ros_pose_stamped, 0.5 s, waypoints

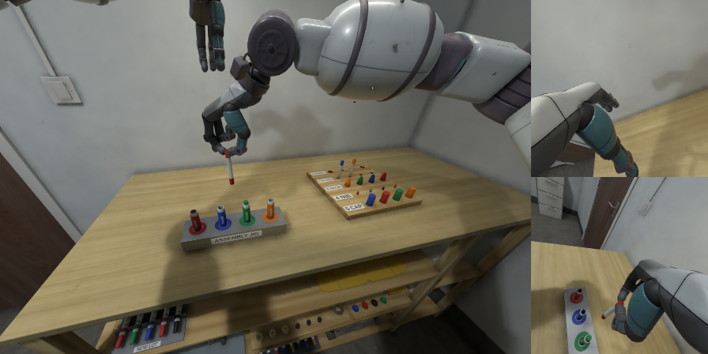R 677 -123 1078, -1 0 -100, 82 58 -1, 1, tips 24 41 133, 28 69 136, 9 55 81. L 819 -144 1276, 0 0 -100, -100 0 0, 119, tips 22 14 152, 30 -130 154, 6 -130 154. Base. Camera 257 -37 1261, 78 -35 -52, -41 -91 0
right_pose: {position: {x: 0.6766, y: -0.1225, z: 1.0782}, orientation: {x: -0.459, y: -0.888, z: 0.003, w: 0.005}}
right_gripper: {position: 0.0010}
right_thumb: {thumb_x: 0.0240, thumb_y: 0.0406, thumb_z: 0.1334}
right_index: {index_x: 0.0277, index_y: 0.0689, index_z: 0.1358}
right_middle: {middle_x: 0.0088, middle_y: 0.0549, middle_z: 0.0812}
left_pose: {position: {x: 0.8186, y: -0.1439, z: 1.2761}, orientation: {x: -0.707, y: 0.707, z: 0.000, w: 0.000}}
left_gripper: {position: 0.1190}
left_thumb: {thumb_x: 0.0215, thumb_y: 0.0135, thumb_z: 0.1519}
left_index: {index_x: 0.0299, index_y: -0.1296, index_z: 0.1536}
left_middle: {middle_x: 0.0058, middle_y: -0.1302, middle_z: 0.1545}
base: {forward: 0.0000, left: 0.0000, turn_left: 0.000}

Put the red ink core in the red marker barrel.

right_pose: {position: {x: 0.6712, y: -0.0271, z: 1.0617}, orientation: {x: -0.459, y: -0.889, z: 0.001, w: 0.005}}
right_gripper: {position: 0.0000}
right_thumb: {thumb_x: 0.0249, thumb_y: 0.0441, thumb_z: 0.1321}
right_index: {index_x: 0.0282, index_y: 0.0654, index_z: 0.1342}
right_middle: {middle_x: 0.0089, middle_y: 0.0550, middle_z: 0.0812}
left_pose: {position: {x: 0.8187, y: -0.1439, z: 1.2759}, orientation: {x: -0.707, y: 0.707, z: 0.000, w: 0.000}}
base: {forward: 0.0001, left: -0.0001, turn_left: 0.000}
